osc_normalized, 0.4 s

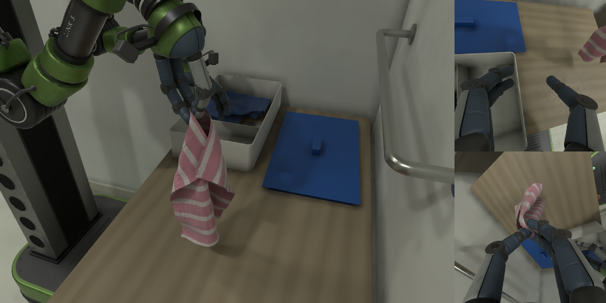R 585 -223 329, 18 1 -98, -90 41 -16, 0, tips 0 -5 146, 12 3 148, -12 3 148. L 513 32 169, 60 -24 -76, -21 -97 15, 53, tips 0 35 146, 12 -34 147, -12 -34 147. Base. Camera 785 -626 574, -28 76 -58, 94 34 -1

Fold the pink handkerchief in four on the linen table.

[-0.014, 0.056, 0.044, 0.051, 0.013, -0.283, 1.00, 0.000, 0.000, 0.000, 0.000, 0.000, 0.000, 0.000, 0.000, 0.000, -0.089, -0.226, -0.030, -0.037, -0.200, -0.192, 0.16, 0.000, 0.000, 0.000, 0.000, 0.000, 0.000, 0.000, 0.000, 0.000, 0.000, 0.000, 0.000]
